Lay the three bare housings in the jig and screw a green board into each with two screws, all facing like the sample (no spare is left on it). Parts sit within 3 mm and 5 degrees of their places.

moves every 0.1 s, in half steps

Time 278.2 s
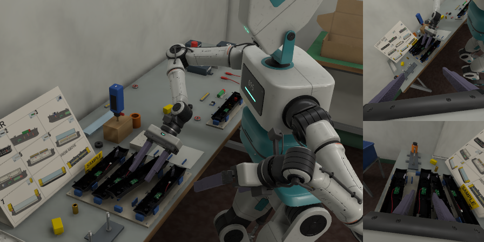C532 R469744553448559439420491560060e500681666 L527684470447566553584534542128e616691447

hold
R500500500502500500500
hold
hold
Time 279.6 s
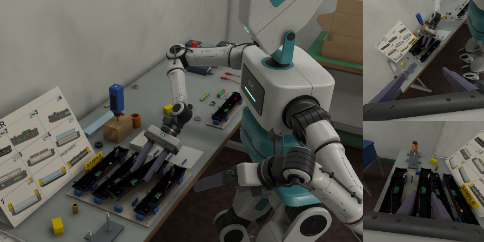C532 R469744553447560440420490559049e500681666 L527684470447566553584534542128e616691447

hold
R500500500500500500504
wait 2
R500496500
R500490500
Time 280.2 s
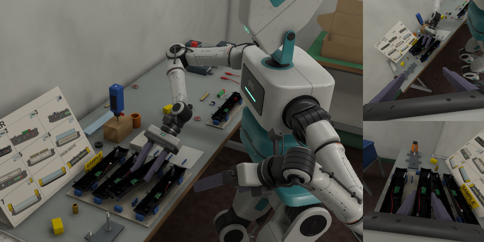C532 R469743553448560440420490559049e500681666 L527684470447566553584534542128e617691447

R500482498
R500480498
R500486498498496498500
R501494496499492496500
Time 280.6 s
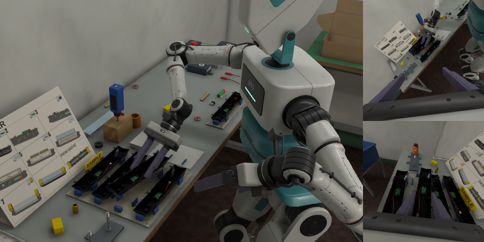C532 R469740553450560438419492558049e500679667 L527684470447566553584534542128e617691447

R503500496499492494500
R503500496499492494500
R503498495499492496500
R505498495499492496500
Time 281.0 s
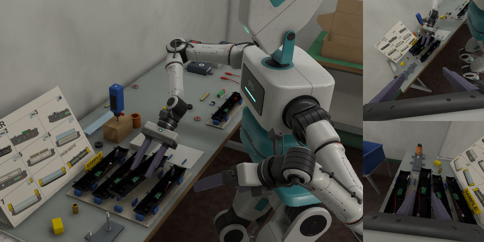C532 R470740552455562435416495553049e500676667 L527684470447566553584534542128e617691447

R505500495499492494500
R503500495499490494500
R503500495501490496500
R503498496501492496500
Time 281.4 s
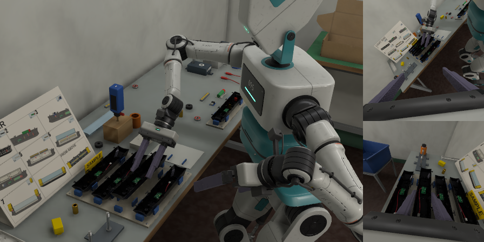C532 R471740551463563432412499547049e500672667 L527684470447566553584534542128e617691447

hold
hold
hold
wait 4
R500514498
